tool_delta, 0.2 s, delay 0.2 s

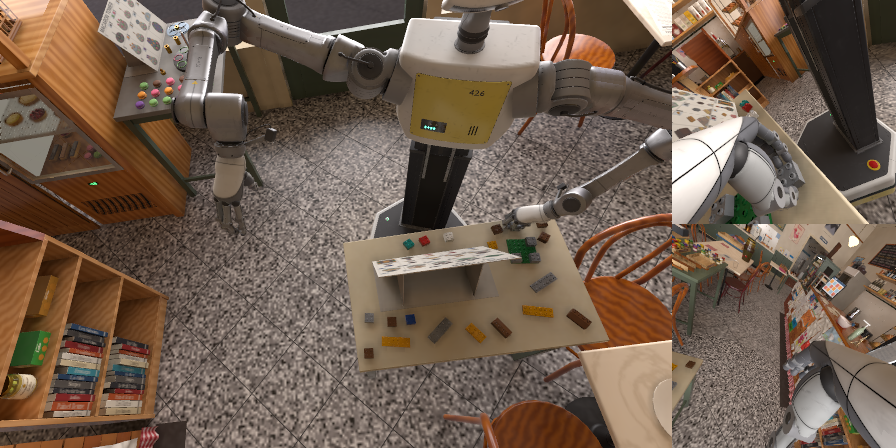R -292 712 423, 0 100 0, -26 0 -96, 104, tips 9 -10 133, 25 112 135, 6 113 135, -11 113 131. L 551 1245 603, 0 100 0, 99 0 -10, 33, tips 15 -26 134, 25 -75 135, 7 -75 135, -11 -43 71. Base. Camera 1268, -10 88 46, 99 11 0

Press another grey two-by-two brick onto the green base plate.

R500500500 L500500501500500500494t500501500i500507500m500501500r500500499 B500500500
